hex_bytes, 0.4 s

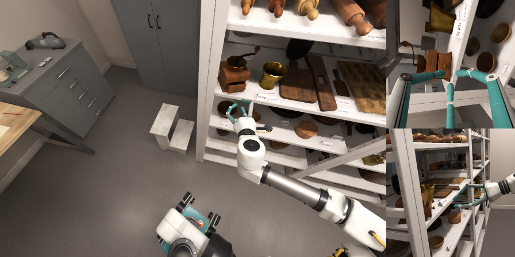R 216 522 432, 14 33 93, -39 89 -25, 27, tips 0 -20 199, 17 10 199, -17 10 199. Base. Camera 578, 0 86 51, 100 0 0

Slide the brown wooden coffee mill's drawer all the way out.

8457F79818E05BB56AD7F800800800800800800800800800800800800
